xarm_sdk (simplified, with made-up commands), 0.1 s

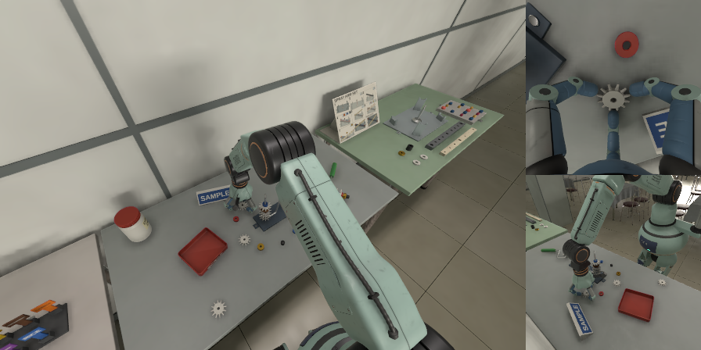R 575 79 -1, -1 0 -100, 85 53 0, 48, tips 0 -32 132, 28 16 132, -28 16 132. Base. Camera 46 182 755, 65 -24 -73, -35 -94 0
arm.set_servo_cartesian([574.5, 79.5, -1.1, -179.8, -0.2, 122.1])
arm.set_gripper_position(289)
arm.move_thumb(0.0, -31.9, 132.4)
arm.move_index(28.1, 16.3, 132.3)
arm.move_middle(-27.8, 16.1, 132.2)
base.move(0.0, 0.0, 0.0)

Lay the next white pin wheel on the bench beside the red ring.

arm.set_servo_cartesian([574.9, 80.4, 5.9, -179.7, -0.2, 122.1])
arm.set_gripper_position(302)
arm.move_thumb(0.0, -31.7, 132.4)
arm.move_index(28.7, 16.6, 133.0)
arm.move_middle(-29.0, 16.9, 133.0)
base.move(0.1, 0.0, 0.0)
